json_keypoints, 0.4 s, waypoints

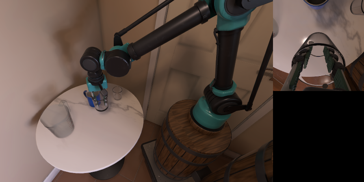R 423 519 858, 0 -1 -100, 0 -100 1, 34. Camera -44 533 1391, 65 -29 -70, -35 -94 6
{"arm": {"points": [423.1, 520.1, 978.5, 423.1, 545.6, 858.2, 423.0, 492.1, 858.8]}}

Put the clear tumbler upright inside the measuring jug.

{"arm": {"points": [418.6, 610.2, 1026.7, 418.7, 640.0, 906.6, 418.6, 579.7, 906.8]}}
